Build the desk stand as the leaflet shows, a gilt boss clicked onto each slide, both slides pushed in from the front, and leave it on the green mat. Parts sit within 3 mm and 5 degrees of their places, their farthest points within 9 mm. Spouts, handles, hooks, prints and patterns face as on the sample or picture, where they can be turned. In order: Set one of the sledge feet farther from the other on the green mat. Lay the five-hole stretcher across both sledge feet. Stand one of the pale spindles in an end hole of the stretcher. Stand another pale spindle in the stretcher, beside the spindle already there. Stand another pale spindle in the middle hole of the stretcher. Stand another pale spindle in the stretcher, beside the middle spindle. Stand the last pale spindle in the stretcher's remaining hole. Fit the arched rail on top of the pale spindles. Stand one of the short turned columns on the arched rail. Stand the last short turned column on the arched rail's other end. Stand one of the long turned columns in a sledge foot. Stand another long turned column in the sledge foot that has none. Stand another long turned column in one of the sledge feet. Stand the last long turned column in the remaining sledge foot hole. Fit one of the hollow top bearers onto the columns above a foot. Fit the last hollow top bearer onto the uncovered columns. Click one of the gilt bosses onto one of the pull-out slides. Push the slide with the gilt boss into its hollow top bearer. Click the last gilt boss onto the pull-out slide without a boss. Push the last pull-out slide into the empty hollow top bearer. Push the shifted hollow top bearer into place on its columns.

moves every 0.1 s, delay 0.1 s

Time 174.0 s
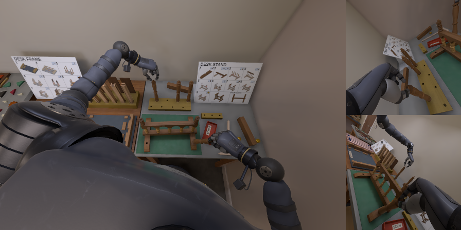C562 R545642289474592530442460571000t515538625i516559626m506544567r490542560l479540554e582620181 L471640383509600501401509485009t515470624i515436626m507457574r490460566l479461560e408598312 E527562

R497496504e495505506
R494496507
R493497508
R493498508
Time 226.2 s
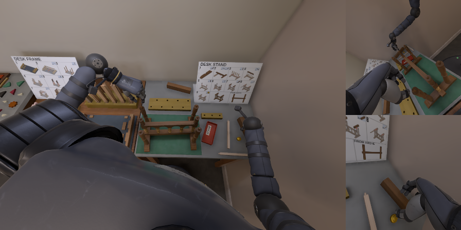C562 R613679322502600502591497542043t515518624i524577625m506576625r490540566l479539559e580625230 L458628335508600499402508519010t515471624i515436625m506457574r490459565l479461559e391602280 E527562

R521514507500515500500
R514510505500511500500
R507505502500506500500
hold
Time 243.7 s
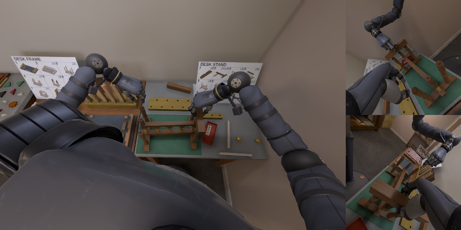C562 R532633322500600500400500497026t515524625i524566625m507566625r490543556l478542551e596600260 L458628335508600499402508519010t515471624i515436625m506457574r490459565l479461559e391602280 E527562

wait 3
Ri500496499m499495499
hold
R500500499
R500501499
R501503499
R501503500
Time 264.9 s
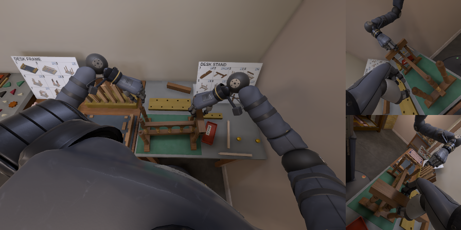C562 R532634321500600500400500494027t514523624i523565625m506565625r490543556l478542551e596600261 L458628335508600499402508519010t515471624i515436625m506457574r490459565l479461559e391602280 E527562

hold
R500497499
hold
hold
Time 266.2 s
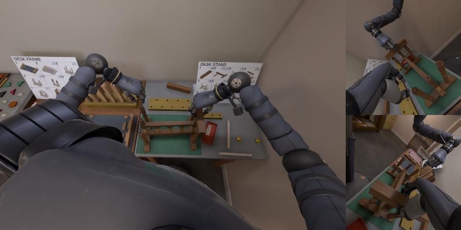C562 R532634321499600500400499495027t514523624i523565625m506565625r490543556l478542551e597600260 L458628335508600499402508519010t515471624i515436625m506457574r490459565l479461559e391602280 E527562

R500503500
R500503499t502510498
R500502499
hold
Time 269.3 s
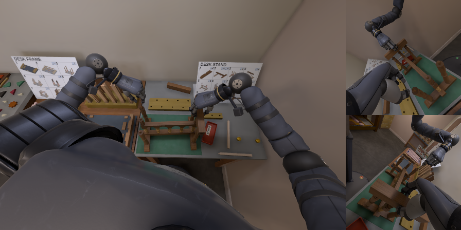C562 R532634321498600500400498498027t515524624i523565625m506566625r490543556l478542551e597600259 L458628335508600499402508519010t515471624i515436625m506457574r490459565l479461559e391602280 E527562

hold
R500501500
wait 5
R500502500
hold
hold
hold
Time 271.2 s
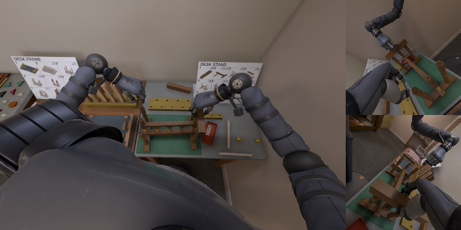C562 R533634321499600500400499498027t515524624i523565625m506565625r490543556l478542551e597600259 L458628335508600499402508519010t515471624i515436625m506457574r490459565l479461559e391602280 E527562

hold
hold
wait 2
R499499499500499501500
R499499499500498501500
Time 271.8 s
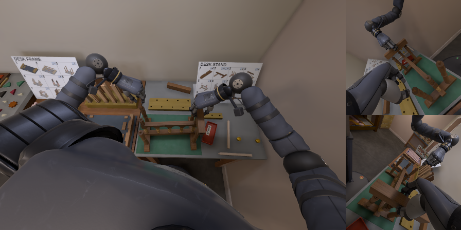C562 R533633321498600500400498498027t515524624i523565625m506565625r490543556l478542551e597600259 L458628335508600499402508519010t515471624i515436625m506457574r490459565l479461559e391602280 E527562

R499499498500498500500
R499500498500498500500
R498501498500498500500t500510498
R499502499
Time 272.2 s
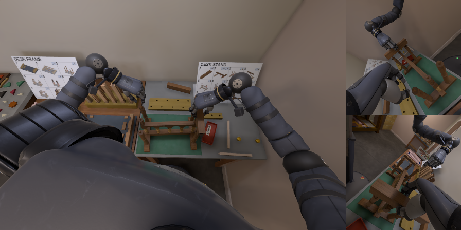C562 R532634320498600500400498495027t516524624i523566625m506565625r490543556l478542551e597600259 L458628335508600499402508519010t515471624i515436625m506457574r490459565l479461559e391602280 E527562

R499502499500499500500
R500503500
hold
hold
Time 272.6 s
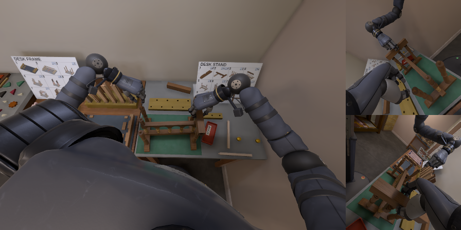C562 R532635320498600500400498494027t515524624i523566625m506565625r490543556l478542551e596601259 L458628335508600499402508519010t515471624i515436625m506457574r490459565l479461559e391602280 E527562

R500500499
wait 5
R500500501
R500500502
R500501502
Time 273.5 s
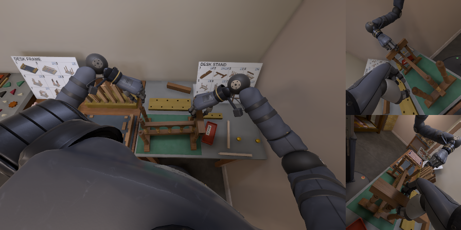C562 R532635321498600500400498494027t515524624i523566625m506565625r490543556l478542551e596601259 L458628335508600499402508519010t515471624i515436625m506457574r490459565l479461559e391602280 E527562

R500502501
R500503501
R500503501
R500503500
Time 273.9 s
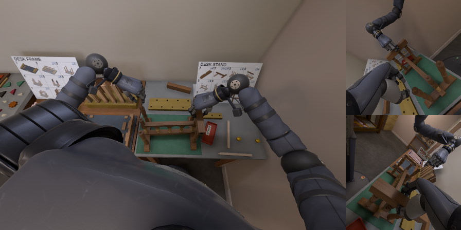C562 R532636321498600500400498494027t515524624i523565625m506565625r490543556l478542551e596601260 L458628335508600499402508519010t515471624i515436625m506457574r490459565l479461559e391602280 E527562

hold
hold
hold
R500501500t500520495i499490497m499491497r500500501l500500501
R501503499t502534488i498484494m499484493r500500502
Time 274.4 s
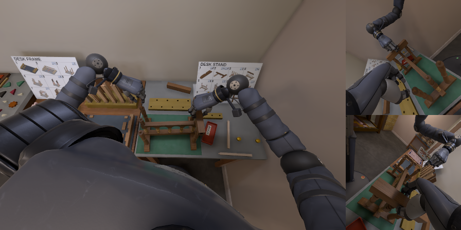C562 R532637321498600500400498494026t515524624i523565625m506565625r490543556l478542551e596601260 L458628335508600499402508519010t515471624i515436625m506457574r490459565l479461559e391602280 E527562

R501507499t504541482i497480492m499480491r500500501
R502509499t504541482i497480492
R502511499t504541482i498478492m499479491r499500499l500500499
R503515499
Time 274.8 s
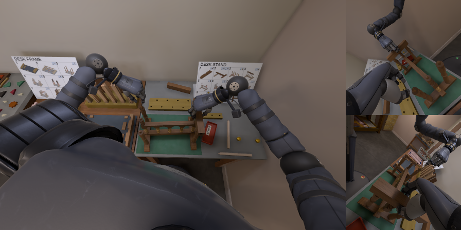C562 R532638321497600500400497493024t514526624i522565625m505565625r490543557l478542552e596602259 L458628335508600499402508519010t515471624i515436625m506457574r490459565l479461559e392602280 E527562

R503517499t506542481i498479493m500479490
R504518499
hold
hold
R503515499
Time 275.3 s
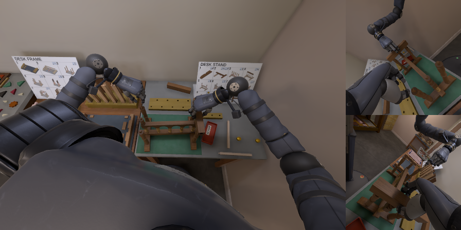C562 R532639322497600501400497494024t515526624i524565625m505565625r489543556l478542551e596602260 L459629336508600499402508519010t515471624i515436625m506457574r490459565l479461559e392602281 E527562

R502512499
R501507500
R500503500t504533487i497484494m500484493
R500501500t501512497i499495498m500494498
R500500500t500499500i500501500m500501500
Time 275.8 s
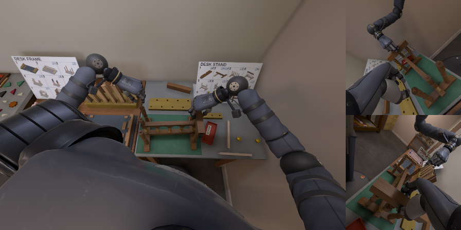C562 R532638321498600500400498494024t515525624i524565625m505565625r489543556l478542551e596602259 L458628335508600499402508519010t515471624i515436625m506457574r490459566l479461559e392602280 E527562

Rt500498500i501502500m500502500
R500500500t500498500i501503500m500503500
R500498500t500497500i500504500m500504500
R500494500t500490500i500511500m500511500r500500502l501498502
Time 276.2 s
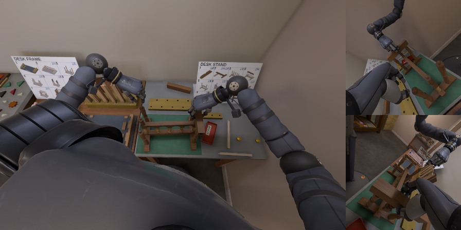C562 R532638321498600500400498494030t515522624i524568625m505567625r489543556l478542551e596602259 L458628335508600499402508519010t515471624i515436625m506457574r490459565l479461559e391602280 E527562

R501487500t500493500i500509500m501509500r500498506l500499503
R503481501r500499505l501498506
R512476505t501500500r500500502
R522474509i499500500r500500502l500500503
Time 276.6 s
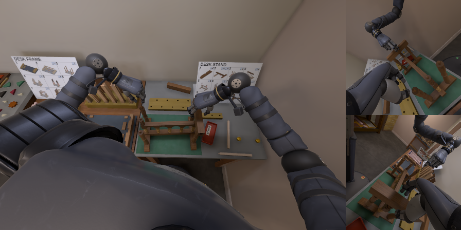C562 R532633321498600500400498494047t514515624i524578625m506577625r490541561l478540555e596600260 L458628335508600499402508519010t515471624i515436625m506457574r490459565l479461559e391602280 E527562

R533475514t500501500l500500502
R537478515r500500502
R531483513r500500502
R520489508r500500502l501500501
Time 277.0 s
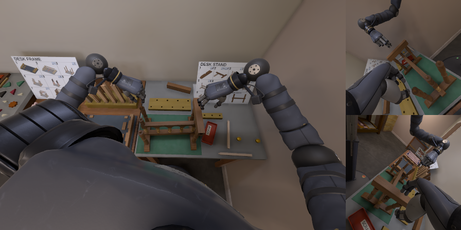C562 R544623326498600500400498494047t515516624i523578625m506578625r490541563l478539558e601593263 L458628335508600499402508519010t515471624i515436625m506457574r490459565l479461559e391602280 E527562

R509495504
hold
Rr500499501
hold
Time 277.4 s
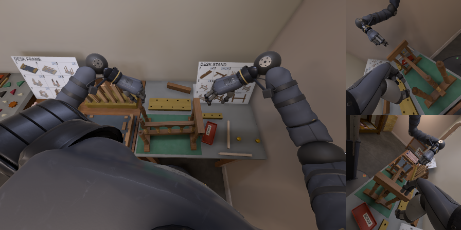C562 R550620329498600500400498494047t515516624i523578625m506578625r490541565l479539559e602591264 L458628335508600499402508519010t515471624i515436625m506457574r490459565l479461559e391602280 E527562

B500500499
B500500492
B500500478
R501500499 L501500500 B500500460
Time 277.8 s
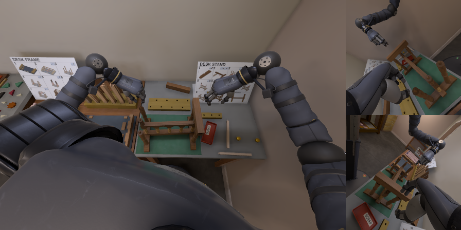C562 R550620329498600500400498494047t515516624i523578625m506578625r490540566l479539559e602591264 L459628335508600499402508519010t515471624i515436625m506457574r490459565l479461559e391602279 E527562

B500500446
R504500499 L503499500 B500500436
L503499500 B500500431
B500500428
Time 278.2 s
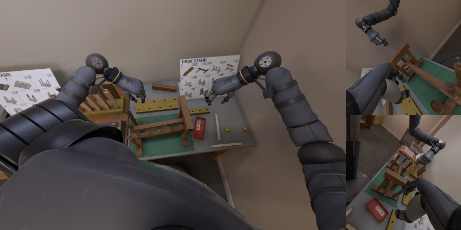C562 R550620329498600500400498494047t515516624i523578625m506578625r490540566l479539559e601591266 L459628335508600499402508519010t515471624i515436625m506457574r490459566l479461559e390602277 E527562

B500500430
B500500436
B500500446
B500500459
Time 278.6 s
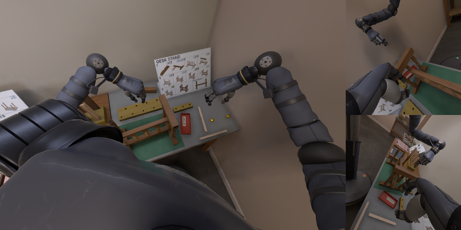C562 R550620329498600500400498494047t515516624i523578625m506578625r490540566l479539559e601591265 L459628335508600499402508519010t515471624i515436625m506457574r490459566l479461559e390602278 E527562

R499500500 L499500499 B500500474
R498500500
R497500500 L497501499
hold
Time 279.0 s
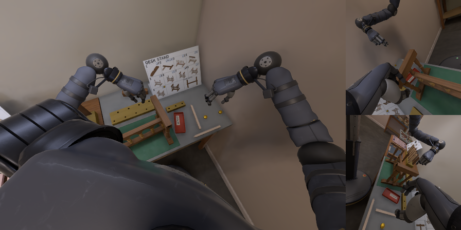C562 R550620329498600500400498494047t515516624i523578625m506578625r490540566l479539559e602591263 L459628335508600499402508519010t515471624i515436625m506457574r490459566l479461559e391602280 E527562

L499500500
hold
hold
hold
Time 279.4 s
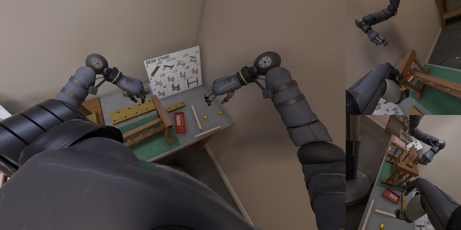C562 R550620329498600500400498494047t515516624i523578625m506578625r490540566l479539559e602591263 L459628335508600499402508519010t515471624i515436625m506457574r490459566l479461559e391602280 E527562

hold
hold
Lt500502501i500497501m500500502
Lt500511502i500486502m499500513
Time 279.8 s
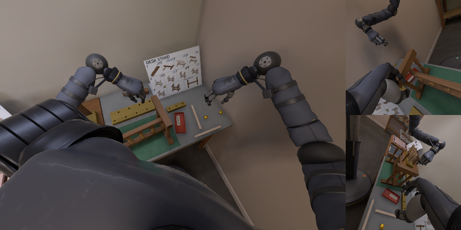C562 R550620329498600500400498494047t515516624i523578625m506578625r490540566l479539559e602591263 L459628335508600499402508519010t515471624i515436625m506457574r490459566l479461559e392602280 E527562

Lt500525502i502475502m498484536
Lt500534499i505469499m498455546
Lt500530497i506476498m500445534
Li507484497m502455513
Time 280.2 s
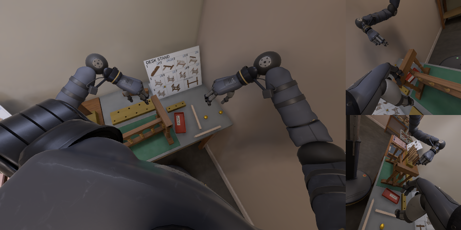C562 R550620329498600500400498494047t515516624i523578625m506578625r490540566l479539559e602591263 L459628335508600499402508519068t515500626i518405627m504428620r490459566l479461559e391602280 E527562

Lm502476501
Li502497499
Lm500497500
Lt500497501i500501500m500502500
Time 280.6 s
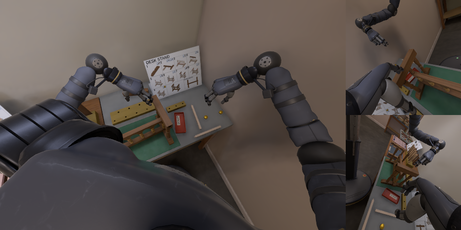C562 R550620329498600500400498494047t515516624i523578625m506578625r490540566l479539559e602591263 L459628335508600499402508519096t515512623i524394624m506394625r490459566l479461559e391602280 E527562

L499501501500498500500t500487501i500509501m500511500
L498502503499496500500t500485501i500512500m500512500
L495504508498492499500t500488500i500510500m500512500
L493507513498487498500t500489499i500510499m500512500
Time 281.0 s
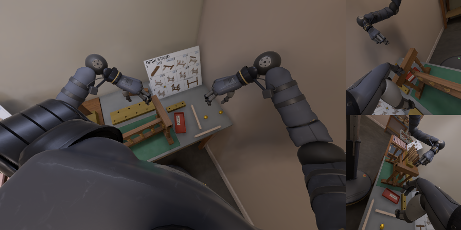C562 R550620329498600500400498494047t515516624i523578625m506578625r490540566l479539559e602591263 L458629336509600498401509515078t515499625i524406626m506405625r490459566l479461559e391602279 E527562

L491510517497483498500t500486500i500512500m500512500
L490511519497482498500t500492500i500512500m500512500
L490513520497482499500t500494500i500505500m500505500
L490514521497481499500t500497500i500505500m500505500
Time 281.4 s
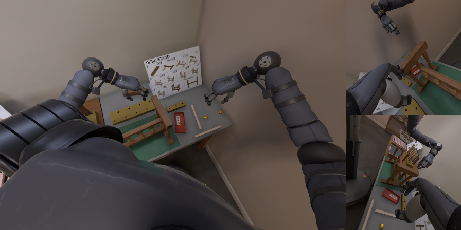C562 R550620329498600500400498494047t515516624i523578625m506578625r490540566l479539559e602591263 L454633343512599496401512490051t515486624i524420625m506420625r490459566l479461559e393604277 E527562

L489515522497481498500t500497500
L489515523497481498500i500502500
L489516524497482499500t501493499i500504499m500504499r500500497l500500498
L489517524497482499500t500498500i500501500m500501500r500500501l500501500
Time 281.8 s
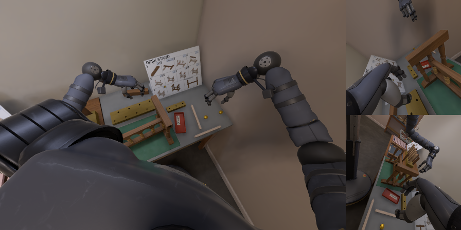C562 R550620329498600500400498494047t515516624i523578625m506578625r490540566l479539559e602591263 L450640353516599495408513463045t515483624i524423625m506423625r490459565l479461559e396607275 E527562

L489519524497481498500t500495500i500503500m500503500r500500499l500500499
L489519525497481498500t500503501i500499501m500499501r500500502l500500501
L489520525497481499500i500499500
L489521526498481499500
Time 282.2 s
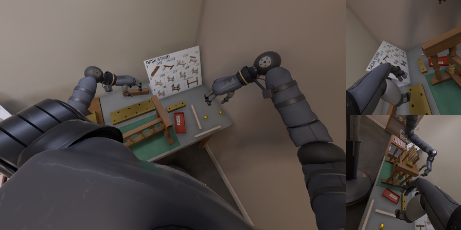C562 R550620329498600500400498494047t515516624i523578625m506578625r490540566l479539559e602591263 L445648364520598495422513438040t515480624i524425626m506425625r490460565l478461559e399611276 E527562

L488521526498481499500m500499500
L489522525498482499500
L489523525497482499500
L488523525497481499500
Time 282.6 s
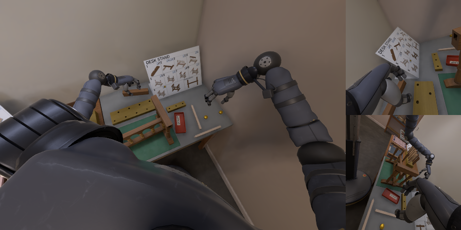C562 R550620329498600500400498494047t515516624i523578625m506578625r490540566l479539559e602591263 L440657375523597496442511419044t515482625i524424625m506424626r490460566l478461559e404614279 E527562

L489523525498481499500
L489524525498481499500
L489524524498481499500
L489524524497481499500
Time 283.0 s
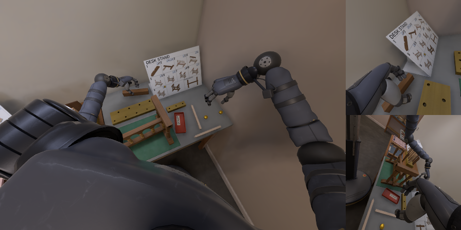C562 R550620329498600500400498494047t515516624i523578625m506578625r490540566l479539559e602591263 L435667386526596499467508406044t515482625i524424625m506424626r490460566l478461559e411617284 E527562

L490524523497481499500
L490525523498481499500
L490525521498482499500
L490523520498482499500
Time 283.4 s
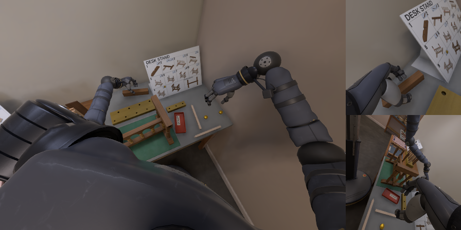C562 R550620329498600500400498494047t515516624i523578625m506578625r490540566l479539559e602591263 L431678396528596503494504400044t515482625i524424625m506424626r490460566l478461559e418618292 E527562

L493519516498485499500
L495513511499490500500
L497506505500495500500
L499502501
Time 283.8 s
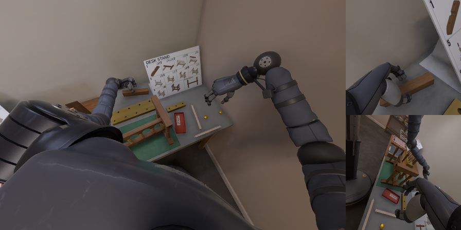C562 R550620329498600500400498494047t515516624i523578625m506578625r490540566l479539559e602591263 L428685402529595505513502401044t515482625i524424625m506424626r490460566l478461559e425618299 E527562

hold
hold
hold
L500500500
L499502501
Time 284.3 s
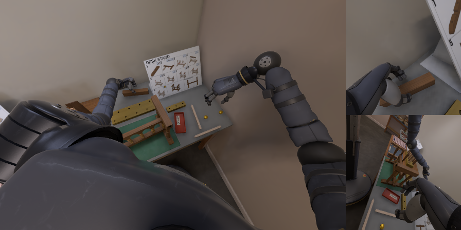C562 R550620329498600500400498494047t515516624i523578625m506578625r490540566l479539559e602591263 L428686402529595506514502401044t515482625i524424625m506424626r490460566l478461559e425618299 E527562

L498505501
L498509501500500501500
L498513501
L499515501
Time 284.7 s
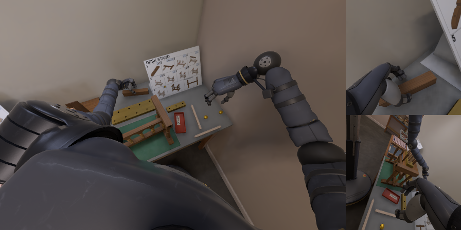C562 R550620329498600500400498494047t515516624i523578625m506578625r490540566l479539559e602591263 L427689402529596506513502401044t515482625i524424625m506424626r490460566l478461559e426617302 E527562

L499516501
L500512501
L500507500
L500503499
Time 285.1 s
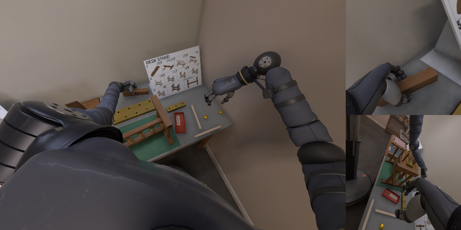C562 R550620329498600500400498494047t515516624i523578625m506578625r490540566l479539559e602591263 L427694403529596506513502401044t515482625i524424625m506424626r490460566l478461559e428615305 E527562

hold
hold
Lt500495500i500504500m500505500
Lt500494500i500505500
Lt500494500m500505500
